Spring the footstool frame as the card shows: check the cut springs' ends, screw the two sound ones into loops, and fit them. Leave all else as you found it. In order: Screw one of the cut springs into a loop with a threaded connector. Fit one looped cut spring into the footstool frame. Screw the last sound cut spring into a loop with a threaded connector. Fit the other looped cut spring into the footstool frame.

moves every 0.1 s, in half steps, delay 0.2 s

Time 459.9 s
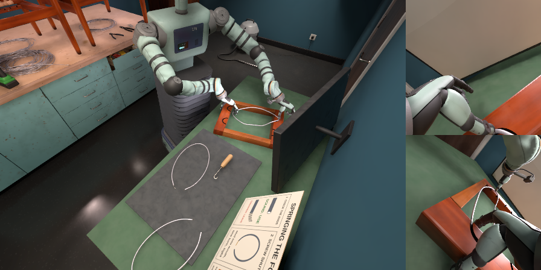C549 R542700481500600500595500468080t513492603i517578607m504589605e465630445 L623690454514594468408524531049t514502604i512419605m505463562e584637547

Rt500503500i500500499
Rt500504500i500501499
Rt500503500
Rt500501500i500501500 L498496500
Lt501501500
Ri500499501 L500496498
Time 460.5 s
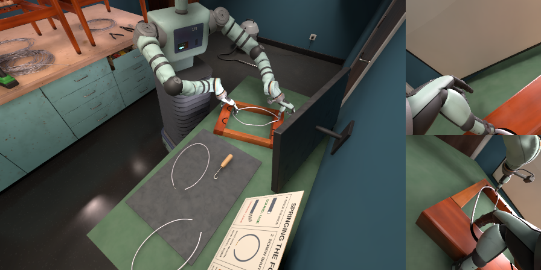C549 R542700481500600500595500468077t513495603i517579606m504589605e465630445 L623690454514594468408524531049t514502604i512419605m505463562e584637547

L500494498
hold
Ri500498500 L498490500
Ri500499500 L498484500t501499501
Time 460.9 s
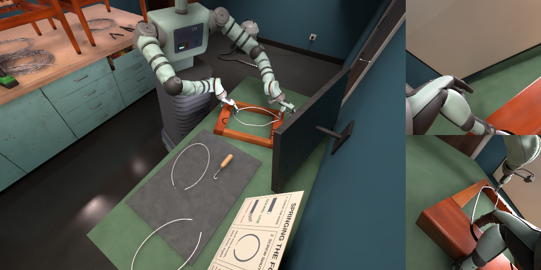C549 R542700481500600500595500468078t513494603i517580606m504589605e465630445 L623689453514594468408524532050t514503604i512419605m505463562e584637547

L498480501500502498500t500498500i501501499
L497476503503506497500t498498500i500501499
Ri500504499 L495478503505514495500t498497497i500502496e513482505
Ri500508498 L491488502509522490500t499494500i500506501e515480506
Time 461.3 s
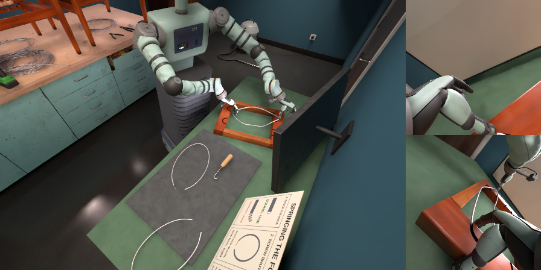C549 R542700481500600500595500468078t514494603i517579606m504589605e465630445 L623687453514594468409524532049t515503605i512419605m505463562e585636548

Ri500509498 L489498502511530488500t499501499i500500499
L489500502513532489500t499499496i500502496
L489500503513532487500t499498493i500502493
L489502503513532487500t500497494i500503494
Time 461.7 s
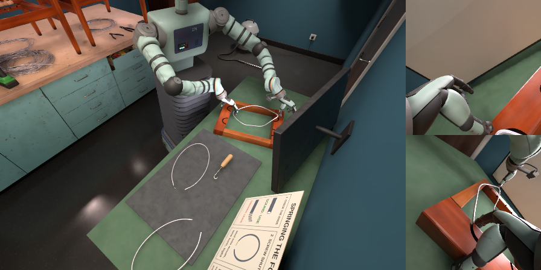C549 R542700481500600500595500468081t513494603i517586605m504589605e465630445 L622685454515595472417528548043t513499604i513423604m505463562e588632550

L489502503513532489500t500496494i500503494
L489500502511532488500t500494498i500504500
L489500502512532486500t501487499i501512499m500500498
L487502503513532487500t500498497i500503496m499500500
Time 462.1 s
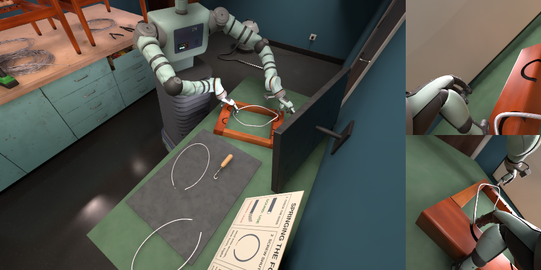C549 R542700481500600500595500468081t513494603i517589604m504589605e465630445 L620686454518596478434529570038t513496597i513427597m505463562e590629552

L489502503513530489500t500500495
L489500503513530489500t500502495i500498496m500500501
L487500503513532489500t500499497i500501498e507468489
L489500503513532489500t500496499i500503500e507466487
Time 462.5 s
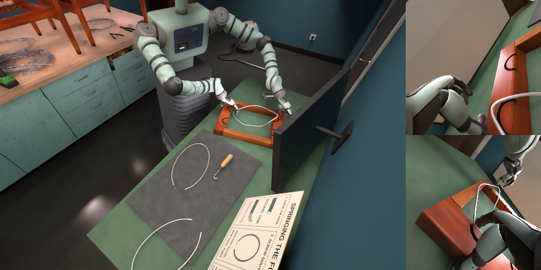C549 R542700481500600500595500468081t513494603i517589604m504589605e465630445 L618687455523596482456527586029t513490593i513433593m505463562e592625552

Rt500501500 L489502503513532487500t500495500i500505500e506470485
L487502503512532486500t500495500i500503500e504470483
L489500503511530488500t501492499i501508498m500500498e503466480
L487500503513532489500t500501500i500501500m500500501e500462473
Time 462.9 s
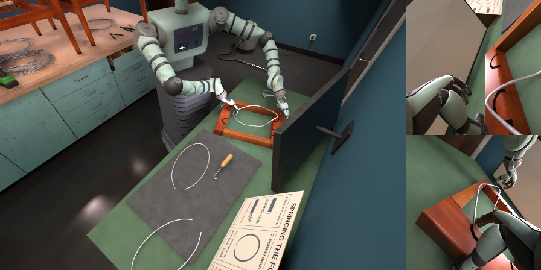C549 R542700481500600500595500468081t513494603i517589604m504589605e465630445 L616688455529595485482521596025t513487591i513435592m505463562e594618550

L487502503513532487500t501499500i501504501m500500501
L487502503513530487500i500502501m500500501
L487502503515530489500t501497500i501505500
L487502503513532489500t500496500i500504500
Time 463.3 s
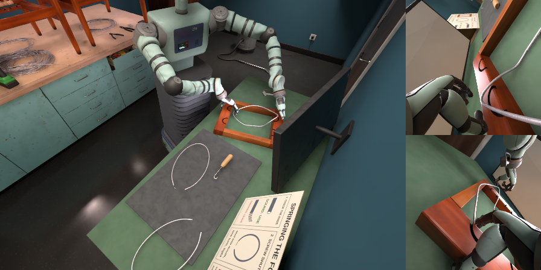C549 R542700481500600500595500468081t513494603i517589604m504589605e465629445 L614689456535593486508512599020t513484591i514439591m505463563e594611546

L489500503511526488500t500496500
L493496504508514494500t500496500
R498496501 Lt500499499i500502499
Lt500495498i501506497m500500498
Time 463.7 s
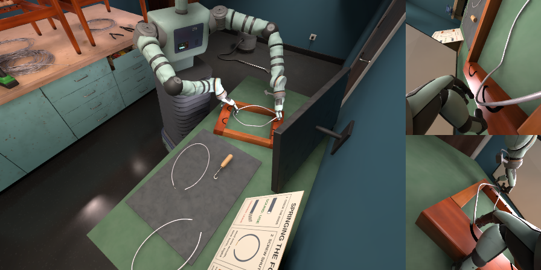C549 R542700481500600500595500468081t513494603i517589604m504589605e465629445 L613690456540591486531501595014t514480591i514444592m505463563e592601538

Lt500499500i500499500m500500499
Lt500497499i500503499
Lt500501501i499497501m500500501
L493496502
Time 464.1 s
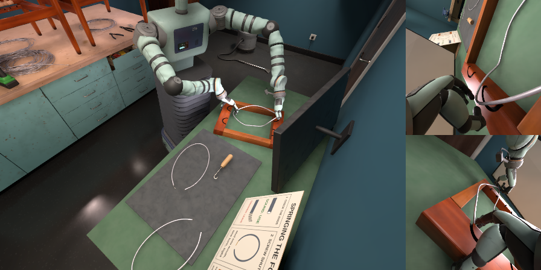C549 R542700481500600500595500468081t513494603i517589604m504589605e465629445 L613690456540591486532500595008t514476590i515447590m505463561e592599536

hold
L495498503
hold
hold
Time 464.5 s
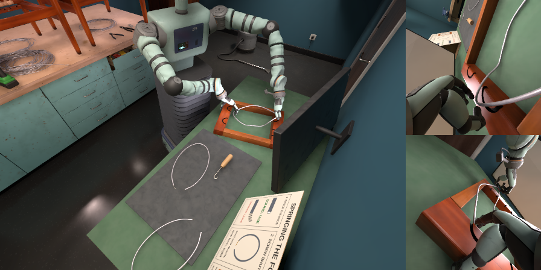C549 R542700481500600500595500468081t513494603i517589604m504589605e465629445 L612690456540591487532500595010t514477590i514445591m505464562e592599536

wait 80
Rt501500500
hold
hold
hold
hold
R498498501501500502500t500500499 L500486500
R498498501502500507500 L502476499
R498498500502500509500t499500500 L498464501
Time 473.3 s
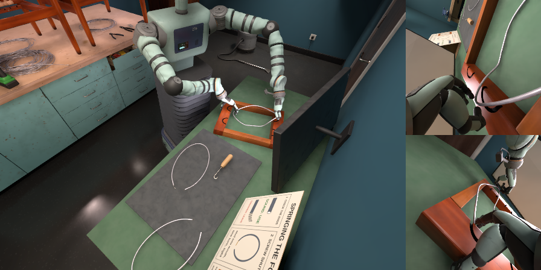C549 R542700481499600500595501468081t514494603i517589604m504589605e465629445 L613690457540591487532500595010t514477590i514444591m505463562e592600536

R498500500502500507500t499497501 L493458502
R498498501501500504500t499496501 L493472504
hold
hold
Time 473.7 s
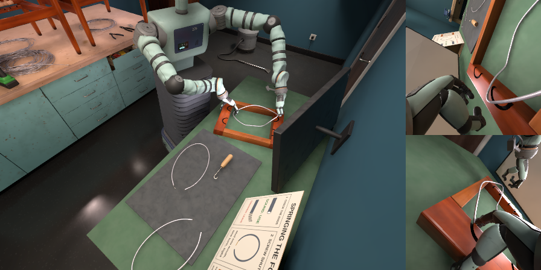C549 R542701481494600502594506468081t513491603i517589604m504590605e467628445 L613683456540591486532500595010t514477590i514444591m505463562e592593536

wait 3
Rt500502500 Lt501501501i500499502
Rt500503500 Lt501506507i499492509
Rt500503501 Lt500517513i498480513
Rt500503501 Lt500526512i499473510
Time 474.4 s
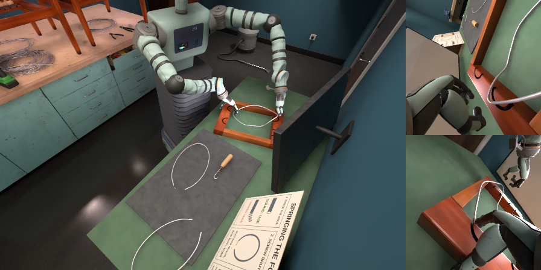C549 R541701482493600502594507468081t513489603i517589604m504590605e467628445 L613683456540591487532500595011t514478591i514443593m505463562e592592536

Rt500503501 Lt499526506i500478504
Rt500504501 Lt498518501i500488500
Rt500504501 Li500494499
Lt499504499
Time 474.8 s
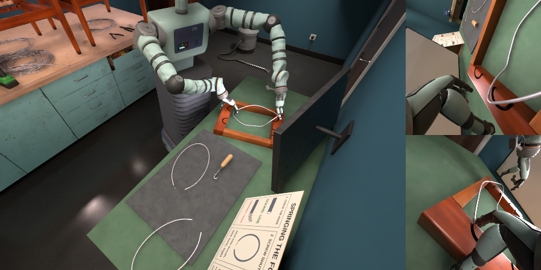C549 R541700482493600502594507468081t513491603i517589604m504590605e467628445 L613683456540591487532500595052t514504604i513415605m505463562e592592536

Rt500504501
hold
Rt501504500
Rt501502500 Lt500497501i500504501
L493498502502500499500
L487498503507500498500t500493501i500506501
Rt500501500 L483496504511500497500t500490502i500509502
L483496504512500495500t500497500i500503500
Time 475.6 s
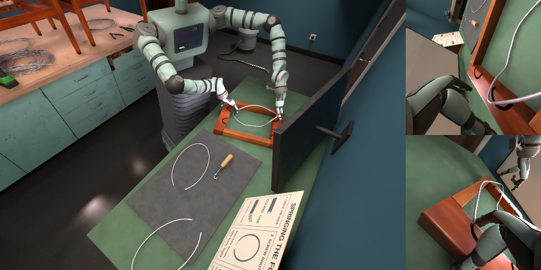C549 R542701482493600502594507468081t513493603i517589604m504590605e467628445 L612683457540591488532498595056t513508604i513415605m505463562e591591535

L485496504512500495500t500496500i500504500
L484498506511500497500i500503499
L482498506511500497500t500496500i500505500
L482498506511498497500t500494500i500505500
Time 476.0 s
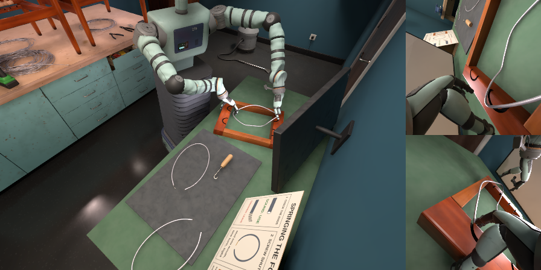C549 R541701481493600502594507468081t513493603i517589604m504590605e467628445 L610683457543590495532490594047t513502605i513420605m505463562e588587531

L482498506511498497500i500506500
L484498506511500497500t500495500i500505500
Re502500500 L485496504512500495500t500491500i500505500e471486468
L484496506510500494500i500505500e484494482
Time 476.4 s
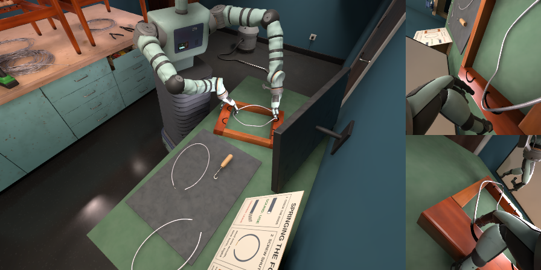C549 R541701481493600502594507468081t513493603i517589604m504590605e467628445 L607683458545589502531481593039t513496605i513427605m505463562e583583524

L486498507507500498500t500498500i500505500e488498489
Lt500498500i500503500
L495498505t500493499i500508499
Lt500500499i500501500
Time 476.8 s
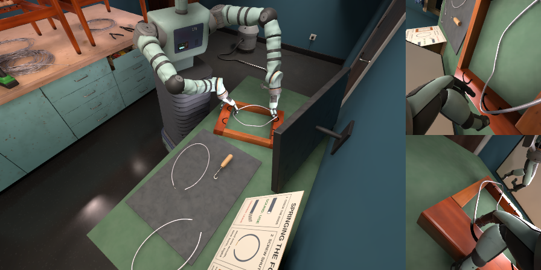C549 R541701481493600502594507468081t513493603i517589604m504590605e467628445 L605683459548587508531474592028t513489605i513433605m505463562e579580520

Rt499501500 Lt500496500i500506500
Lt500493500i500509500
Lt500489500i500511500
Lt500489500i501511500
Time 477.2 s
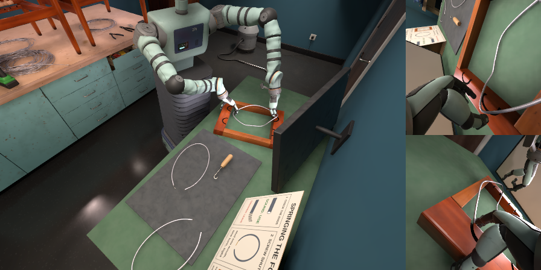C549 R541701481493600502594507468081t513493603i517589604m504590605e467628445 L605683459548587509531474591024t513487604i513437605m505463562e579580520

Lt500490500i500504500
Lt500497500i500504500
Lt500497500
Lt500496499i501505499
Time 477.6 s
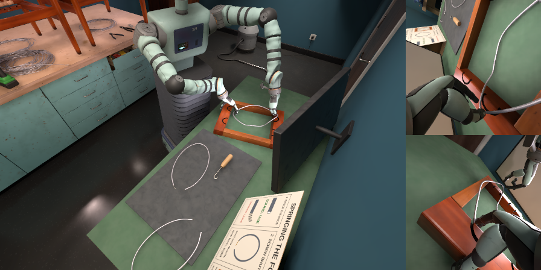C549 R541701481493600502594507468081t513494603i517589604m504590605e467628445 L605683459548587509531474592006t513475604i513449605m505463562e579580520

Lt501481493i503518492m500500498
Rt501500500 Lt500498500i500500501m500500501
Lt501493498i501506498m500500499
Lt500505502i499494502m500500501
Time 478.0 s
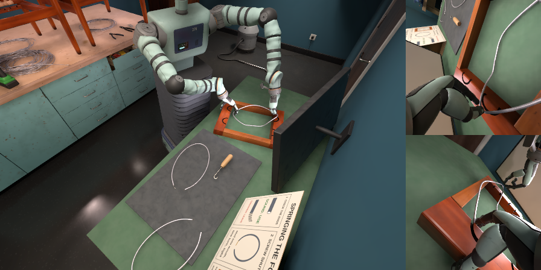C549 R541701481493600502594507468081t513494603i517589604m504590605e467628445 L605683459548587509531474592000t513468603i514456604m505463562e579580520

Lt500503501
hold
hold
hold
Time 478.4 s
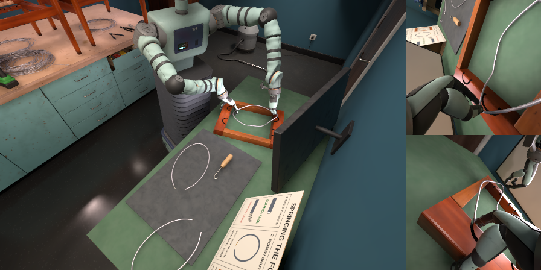C549 R541701481493600502594507468081t514494603i517589604m504590605e467628445 L605683459548587509531474592000t513469604i513453605m505463562e579580520

Rt499500500
L495498505
hold
hold
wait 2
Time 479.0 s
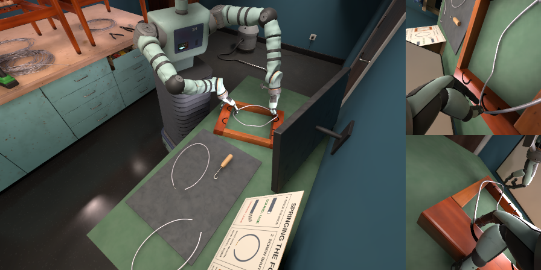C549 R541701481493600502594507468081t513494603i517589604m504590605e467628445 L605683459548587509531474592000t513469604i513451605m505463562e579580520

hold
hold
hold
hold
hold
hold
hold
hold
hold
Rt500501500
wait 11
Rt501500500
hold
hold
hold
hold
hold
hold
Rt499500500
L497498503
L495510505498500501500
L494520507493500502500
L497524505
Rt500497501 L501522502
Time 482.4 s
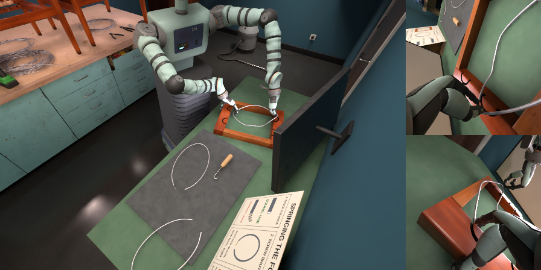C549 R541700481493600502594507468081t513494603i517589604m504590605e467628445 L604685459547588508531475592000t513469604i513451605m505463562e580581521

Rt500496500 L502512499e502524499
L507502498e497512495
L513498499498500501500e493506488
Rt500501500 L515498496496500501500
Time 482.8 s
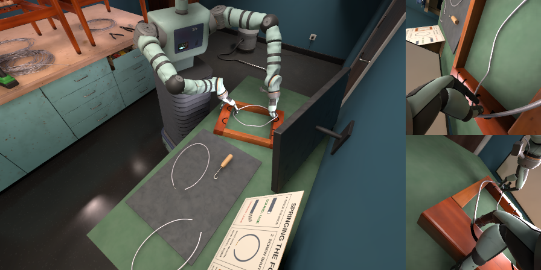C549 R541700481493600502594507468081t513489603i517589604m504590605e467628445 L606689459547588506531477592000t513469604i513451605m505463562e584588524

Rt500502500 L514498493494500501500e507520506
Rt500503500i501500500 L514498493t499501501e519532523
Rt500503501 L513498497496500501500e520532528
Rt500504501 L513496499496502501500e517530523
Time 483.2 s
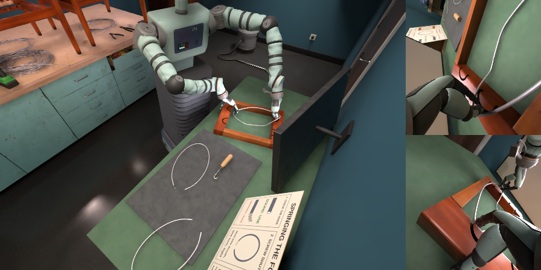C549 R542701481493600502594507468081t513491603i517590604m504590605e467628445 L610690457546589504531480593000t514469604i513452605m505463562e586592526

Ri500498501 L511496497e510526517
Rt500505501i500497501 L507498498498500500500t498502500e506522510
L502496499
R498498500t500502500i500496501
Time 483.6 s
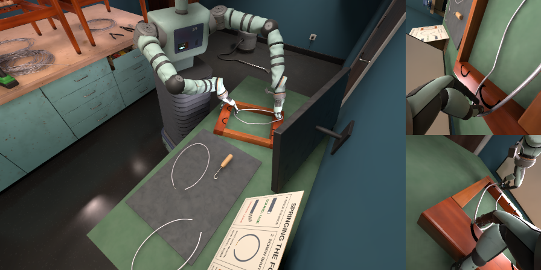C549 R541700482493600502594507468081t513493603i518591603m504590605e467628445 L613690457545589502532482593000t514469605i513452605m505463562e588596529

hold
Rt500501500 Lt497502500i499498501
Ri500496501 Li499497501
Lt497503500
hold
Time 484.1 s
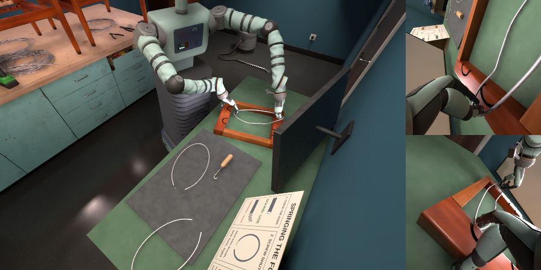C549 R541701481494600502594507468081t513494603i518590604m504590605e467628445 L613690456545589501532482593000t514469604i513453605m505463562e588597529

hold
Rm499499501 Lt497503501
hold
Ri500495502 Li500496501
Ri500493502 Li499496501
Ri500492502
Ri500491502
